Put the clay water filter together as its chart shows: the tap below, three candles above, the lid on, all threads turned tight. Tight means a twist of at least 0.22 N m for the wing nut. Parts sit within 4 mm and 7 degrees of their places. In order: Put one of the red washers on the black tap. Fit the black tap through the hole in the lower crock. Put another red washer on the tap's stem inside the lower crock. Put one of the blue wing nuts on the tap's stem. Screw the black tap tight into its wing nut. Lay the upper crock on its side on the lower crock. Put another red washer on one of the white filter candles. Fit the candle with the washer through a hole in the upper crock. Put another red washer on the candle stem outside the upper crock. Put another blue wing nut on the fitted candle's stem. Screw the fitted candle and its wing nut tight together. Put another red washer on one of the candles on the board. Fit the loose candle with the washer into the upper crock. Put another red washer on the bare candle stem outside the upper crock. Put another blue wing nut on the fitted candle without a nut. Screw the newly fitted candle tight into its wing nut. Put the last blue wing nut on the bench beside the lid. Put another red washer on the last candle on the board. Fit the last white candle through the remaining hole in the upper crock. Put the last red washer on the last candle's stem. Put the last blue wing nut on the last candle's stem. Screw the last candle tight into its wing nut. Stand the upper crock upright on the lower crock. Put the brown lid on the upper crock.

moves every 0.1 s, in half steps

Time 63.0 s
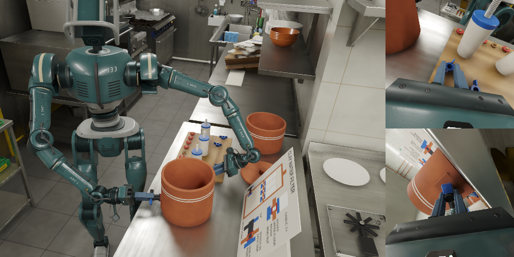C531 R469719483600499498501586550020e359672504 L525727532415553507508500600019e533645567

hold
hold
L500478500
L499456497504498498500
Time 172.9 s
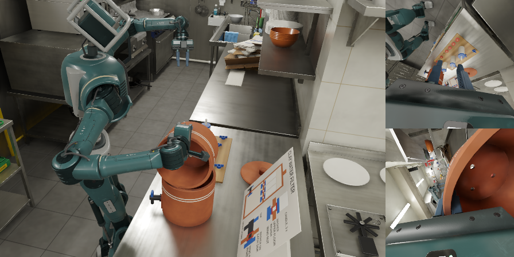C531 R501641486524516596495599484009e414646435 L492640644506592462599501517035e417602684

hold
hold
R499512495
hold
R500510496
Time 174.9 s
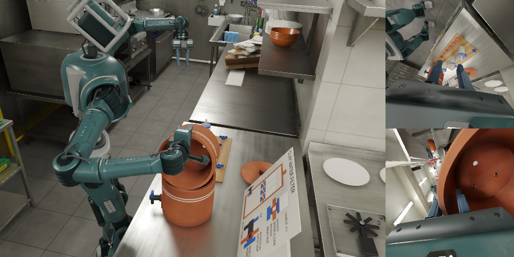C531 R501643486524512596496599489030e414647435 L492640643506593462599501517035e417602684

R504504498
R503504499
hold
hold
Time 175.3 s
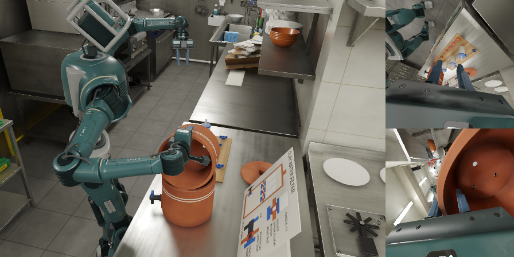C531 R502643485524512596496599489030e414647435 L492640643506592462599501517035e417602684

R494494475
R487486451497500501500
R483478430496500500500e498494499
R480476423496498500500e503498499
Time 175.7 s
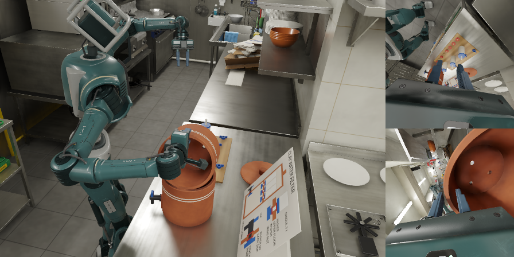C531 R499640474524514596496599487030e413646435 L492640643506592462599501517035e417602684

R479488421
R482508424497500501500
R483520437
R488524453
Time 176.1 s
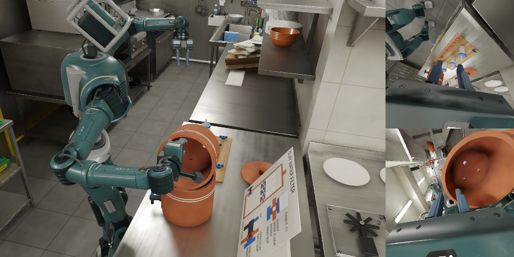C531 R495642459524515596496599485030e413645435 L492640643506592462599501517035e417602684

R494516475
R498506492
hold
hold
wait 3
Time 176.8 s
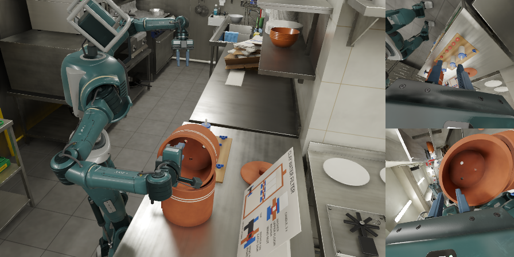C531 R494643457524515596496599485030e413645435 L492640643506593462599501517035e417602684

R508508507490498501497
R513512510482496503500
R511510509
hold
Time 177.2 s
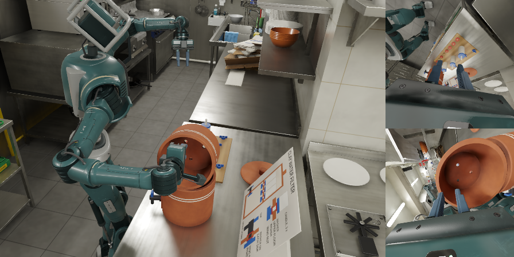C531 R496645459522523595495597477027e415643434 L492640643506592462599501517035e417602684

hold
hold
hold
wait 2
R503486518498500499500
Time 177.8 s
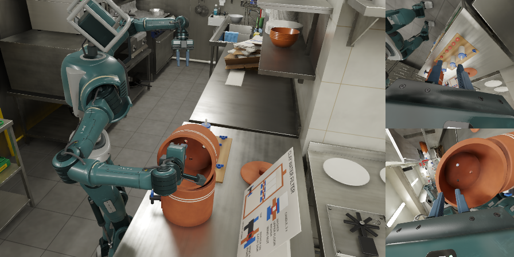C531 R496645459522523595495597477027e415643434 L492640643506593462599501517035e417602684

R507474539e500502500
R510470550e503500499
R513474554499500502500e503498499
R513490556e503498499
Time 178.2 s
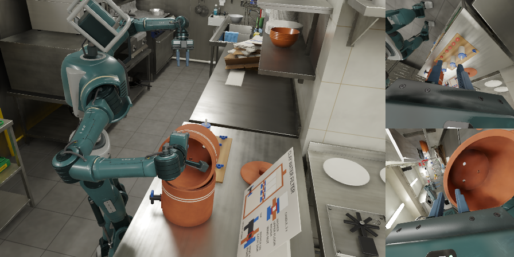C531 R498639468522524595495597476027e415643434 L492640643506593462599501517035e417602684

R512506558e502504501
R512514558e502506501
R512514558
R513514554
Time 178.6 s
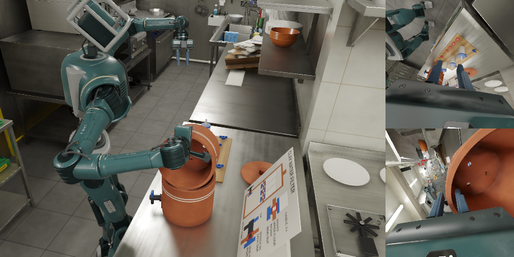C531 R501641479522525594495597476027e416644434 L492640643506593462599501517035e417602684

R511512544
R505506524
R500502507
hold
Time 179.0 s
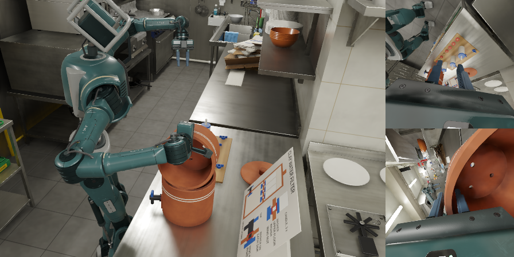C531 R502643487522525594495597476027e417643434 L492640643506593462599501517035e417602684

hold
R501500498500500500473
hold
hold
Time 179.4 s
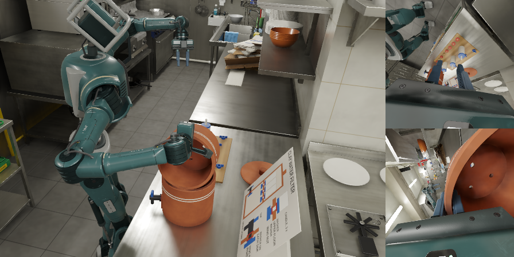C531 R503643487522525594494597476011e417643434 L492640643506593462599501517035e417602684

hold
hold
hold
hold
hold
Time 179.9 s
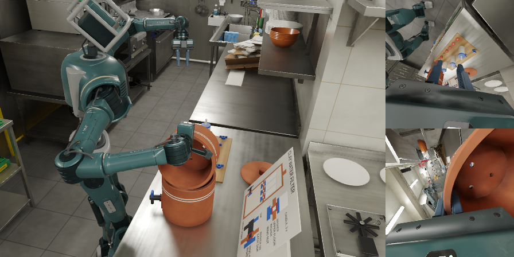C531 R503643487522524595493597477010e417643434 L492640643505593462599501517035e417602684

hold
R499498502
R499496502
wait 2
R499478502
R501462498500500496500
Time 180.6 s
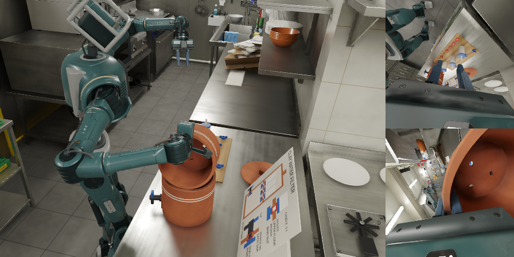C531 R502642487521526594493597475009e417643434 L492640643505593462599501517035e417602684

R502454492507500492500
R494462490518500492500
R492470486526500492500e492528507
R494482483527500493500e492528507
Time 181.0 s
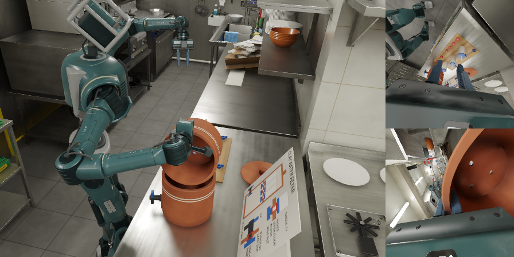C531 R502637484522515596496599485009e417644434 L492640643505593462599501517035e417602684

R496492484526500495500e492524507
R495500488525500494500
R495494493517500494500
hold
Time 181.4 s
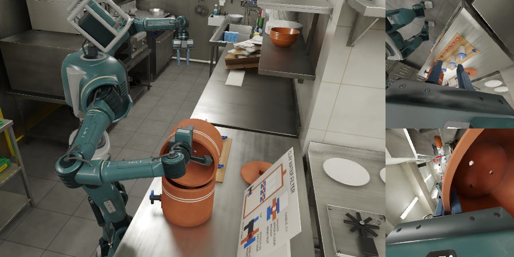C531 R502638482522504597499600496009e416648435 L492640643505593463599501517035e417602684

R496488502
hold
R496490502
R497496501
